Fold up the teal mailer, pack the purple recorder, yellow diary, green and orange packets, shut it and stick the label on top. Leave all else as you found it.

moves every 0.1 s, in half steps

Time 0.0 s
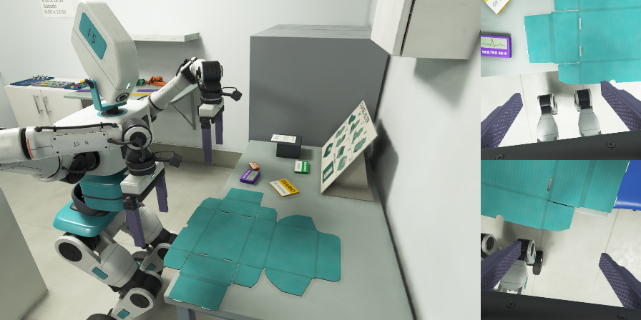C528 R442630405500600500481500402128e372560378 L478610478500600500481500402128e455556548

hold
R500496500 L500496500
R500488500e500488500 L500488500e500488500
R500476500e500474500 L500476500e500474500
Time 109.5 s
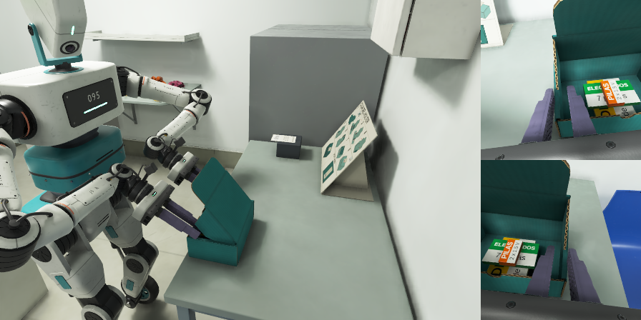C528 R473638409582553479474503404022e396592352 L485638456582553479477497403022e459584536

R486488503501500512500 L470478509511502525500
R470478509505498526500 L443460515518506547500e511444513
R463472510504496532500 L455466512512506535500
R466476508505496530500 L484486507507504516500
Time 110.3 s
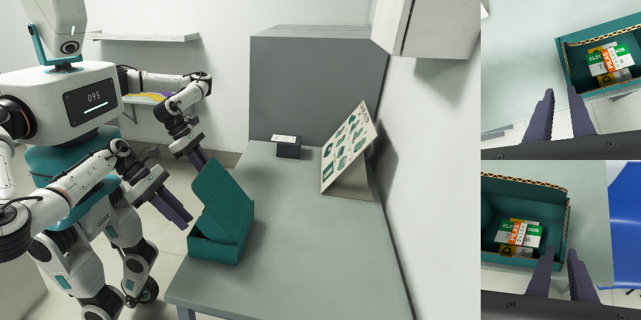C528 R464632410564575485476501403022e397583348 L477627465549586487461509409016e460567547

R488496457517494529500 L497446516529546519500
R488494457518494531500 L494438502526554507500
R490494455521494529500 L492434498524556501500
R498494454521492527500 L494434496524556501500
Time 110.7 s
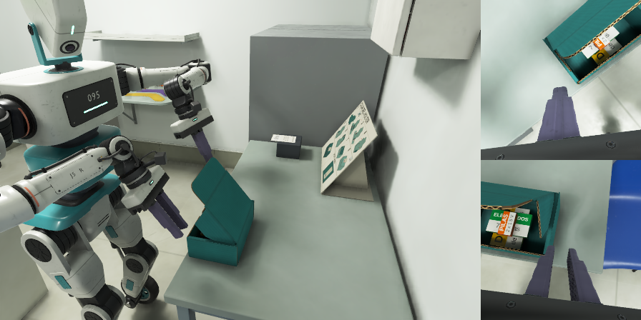C528 R462631400547588499480509403022e386575340 L476614467537592489429520433000e460556549

R525496447523492521500 L494434494526556501500
R553498441525492515500 L494436490526556497500
R571502441523494513500 L492448468523554489500
R578504452521494511500 L487460439521550477500e505454430
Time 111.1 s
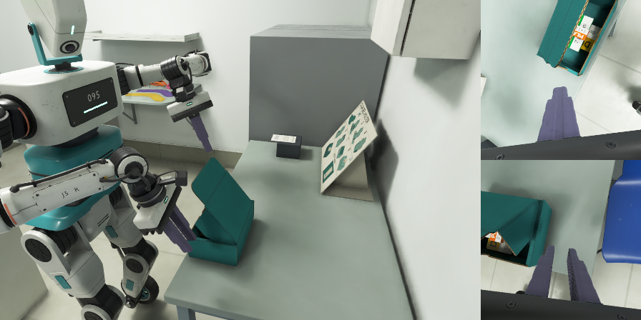C528 R472630388534593517483524404022e384573339 L475601463535593491409532472000e460548543

R588506470515496511500 L486472415520546467500
R595508485511498511500e586500548 L483480399516544461500
R600510499507498510500 L483484395514542459500
R598512511504500508540 L485486401512540461500
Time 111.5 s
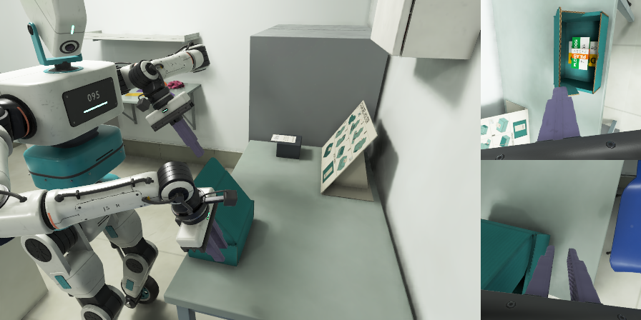C528 R492632384525592529483533407022e402574349 L471596443556582488418557508000e460539521

R582522536504500508540 L489492437505524474500
R565528561504500506540
R544534582502500504540 L500500500498502500500
R530538592500500502540
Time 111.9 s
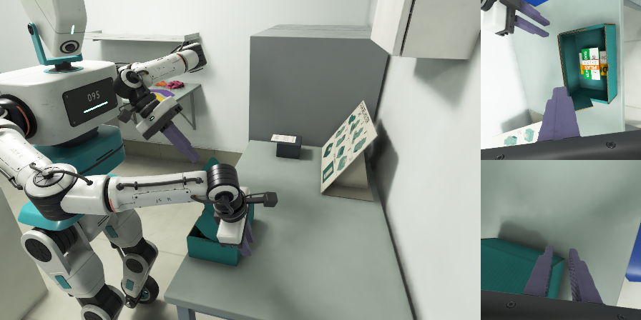C528 R505636393520592533482536409025e418575367 L470595435564575484427566518000e459538513

R521540593500500502540
R518536589502500500522 L500500500
R511522555502502500500
R503508518
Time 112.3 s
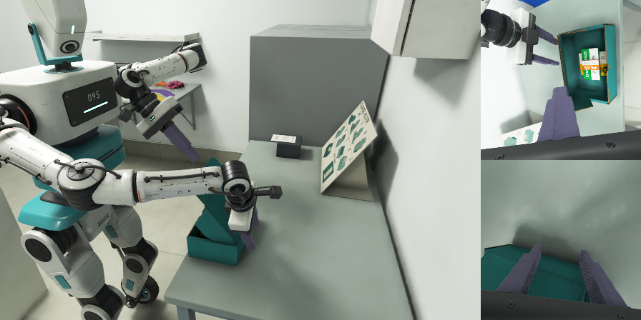C528 R510644412518592534481537409062e423578378 L470595435563576484427566519000e459538514

hold
hold
hold
hold
hold
